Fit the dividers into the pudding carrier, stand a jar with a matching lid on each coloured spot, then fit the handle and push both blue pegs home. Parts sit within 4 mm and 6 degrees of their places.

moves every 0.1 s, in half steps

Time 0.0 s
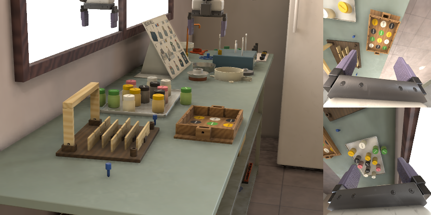C516 R449559717500600500403500525094e459519798 L540561687500600500597500475094e602521739

R500500500500500500465 L500500500500500500460
R504502501500502500500 L505502503500502500460
R512504505500504500500 L511504510500504500460
R528508511500506500500 L526508522500510500460
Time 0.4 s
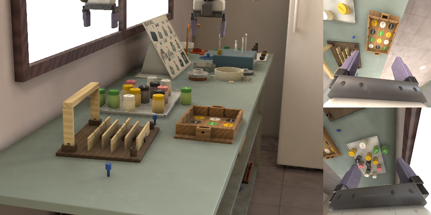C516 R450560718500600500404500527090e460519799 L541561687500600500596500473082e603522740

R542512518500510500500 L540514533500518500460
R560518525500516500500 L557520545500524500460
R577522531500520500500 L571524556500528500460
R586526535500522500500 L579528564500532500467
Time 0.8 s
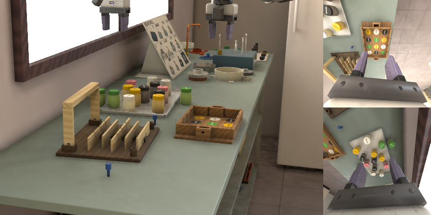C516 R465564724500600500408500539059e468523804 L554566699500600500589500455042e617524747

R588526537500524500500 L579528564500534500500
R588526537500524500500 L579528564500534500500
R590526534500524500500 L579528564502534499500
R588526535500524500500 L571526558502530499500
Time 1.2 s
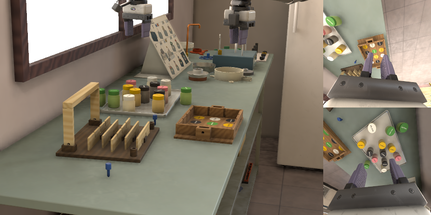C516 R484569732500600500416500555059e483526813 L571572713500600500575500434022e637523756

R586524535500522500500 L560520546500526500500
R575522532500520500500 L542514534500520500500
R565518526500516500500 L527510524500512500500
R546512517500512500500 L513506511
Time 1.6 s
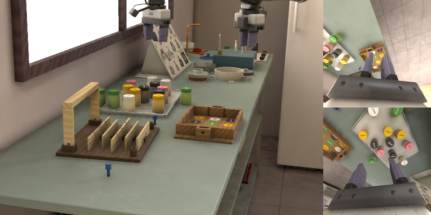C516 R499574738500600500425500566059e497526820 L579575719500600500566500425022e649520760

R528508511500508500500
R514504505
R505502503
hold
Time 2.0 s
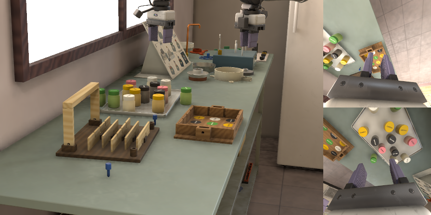C516 R502575740499600500427500568059e500526821 L579575719500600500566500425022e649520761

hold
hold
B501500498
B502500494
B504500489
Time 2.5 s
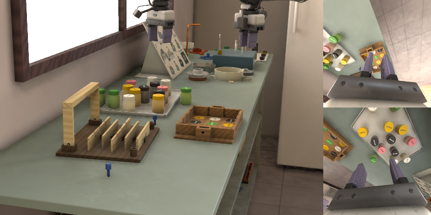C516 R501575740500600500427500569059e500526822 L578575719500600500566500425022e649520760

B506500482
B508500476
B510500470
B512501465
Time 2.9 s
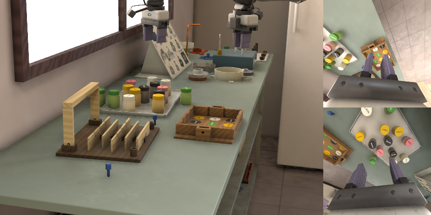C516 R496575741500600500433500574059e501526822 L571575714500600500560500420022e645520751

B514501459
B517501454
B520503449
B522504444
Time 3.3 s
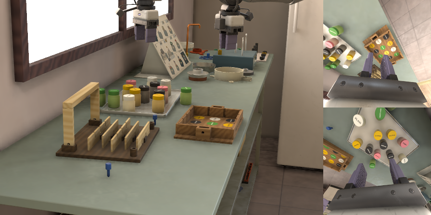C516 R487575743500600500444500583059e504526823 L558575705500600500548500412022e637520732

B524505440
B527507436
B529509432
B531511428
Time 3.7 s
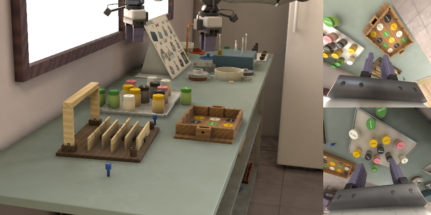C516 R477575745500600500461500592059e508526821 L539575694500600500529500404022e622520706

B533513425
B534516422
B534520420
B535523417
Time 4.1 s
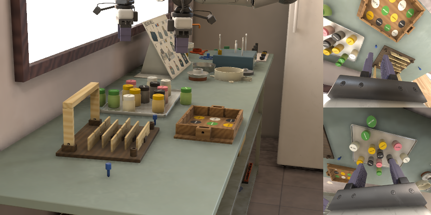C516 R468575747500600500484500599059e516526814 L516575684500600500506500400022e600520677

B535525416
B534528415
B532531415
B531534414
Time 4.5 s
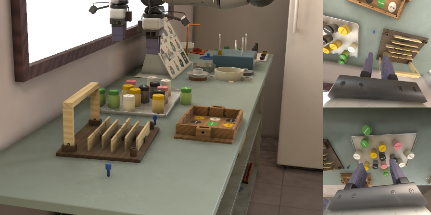C516 R463575750500600500510500600059e526526802 L494575676500600500481500402022e572520648

B529535414
B527537414
B523538415
B520538416
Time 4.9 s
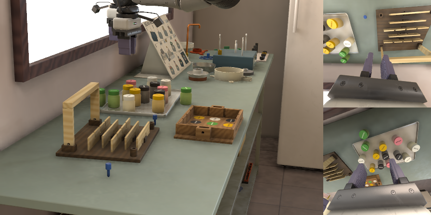C516 R463575751500600500535500594059e537526786 L474575671500600500456500410022e542520625

B517537418
B514537420
B511536422
B508534425
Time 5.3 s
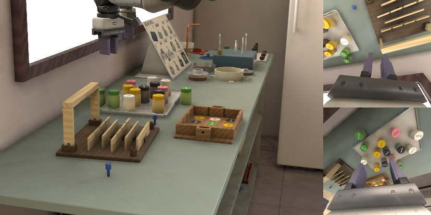C516 R467575751500600500554500584059e548526768 L461575671500600500438500421022e514520610

B506532429
B504530433
B502527436
B501524441
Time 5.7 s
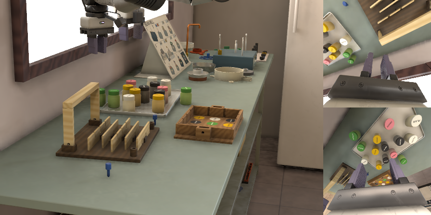C516 R475575751500600500570500572059e556526751 L452575674500600500423500436022e492520603

B500522445
B498520450
B498517455
B498514460
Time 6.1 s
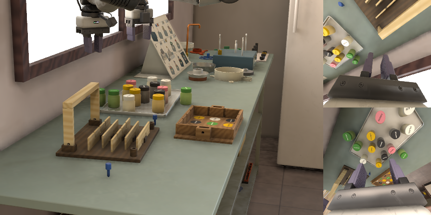C516 R483575751500600500581500559059e563526738 L448575679500600500414500449022e476520602

B498511466
B498509471
B498507477
B499506483
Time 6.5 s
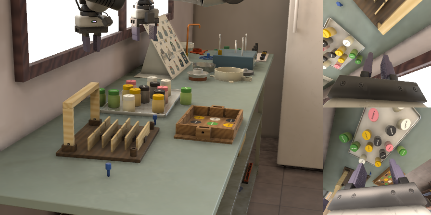C516 R487575751500600500585500552059e566526730 L447575682500600500410500457022e468520603

B499504490
B499501495
hold
hold
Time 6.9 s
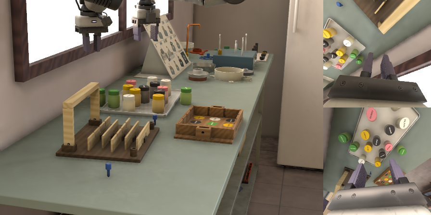C516 R488575751500600501586500551059e567526729 L447575682500600500409500458022e466520603

R498500501
hold
hold
hold
R500508500e500508500 L500508500e500508500
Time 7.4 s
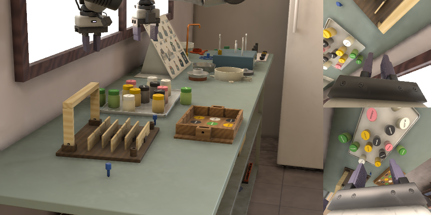C516 R488575751500600500586500551059e567526729 L447575682500600500409500458022e466520603

R500522500e500522500 L500522500e500522500
R500538500e500536500 L500538500e500536500
R500548500e500542500 L500548500e501542502
R500552500e500542500 L500552500e502544501
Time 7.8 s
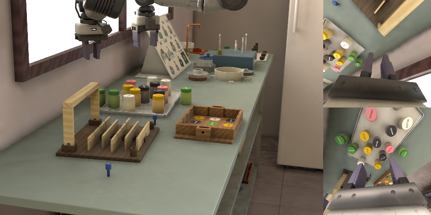C516 R488582751500600500586500551059e567533729 L447582682500600500409500458022e466526603

R500546500e500542500 L500548500e502542501
R500534500e500542500 L500534500e499540498
R500518500e502532499 L500516500e497530497
hold
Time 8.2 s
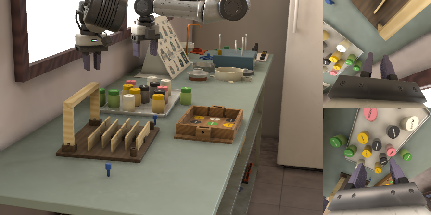C516 R488590751500600500586500551059e567541729 L447590682500600500409500458022e466534603

hold
R500500500
hold
hold
L505502495500502500500
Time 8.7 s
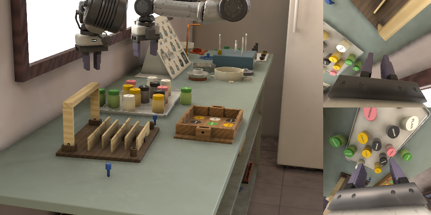C516 R488590751500600500586500551059e567541729 L447590682500600500409500458022e466535603

L510502485500506500500
L520506466500512500500
L527510447500518500500
L539514430500524500500
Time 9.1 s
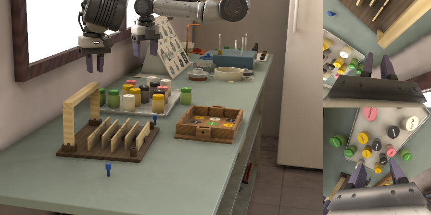C516 R488590751500600500586500551059e567541729 L450591676500600500406500466022e467532596

L546514417500530500500
L550516408500534500500
L552516406500534500500
L552518408500532500500
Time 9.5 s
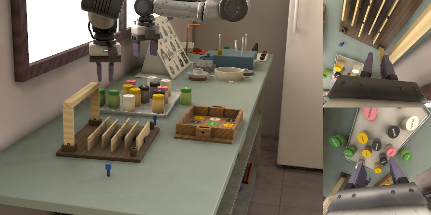C516 R488590751500600500586500551059e567541729 L460594659500600500401500486022e468522579

L552522408500532500500
L546534417499530498500
L539546428499526498500
L528560449500518500500
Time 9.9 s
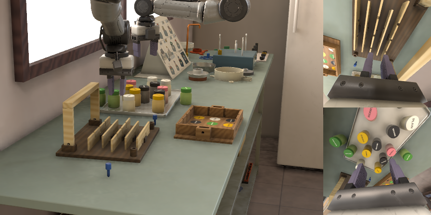C516 R488590750500600500586500551059e567541729 L470600641500600500400500509022e469513569

L520570468500512500500
L509574485
L503570495500502500500
L500554500
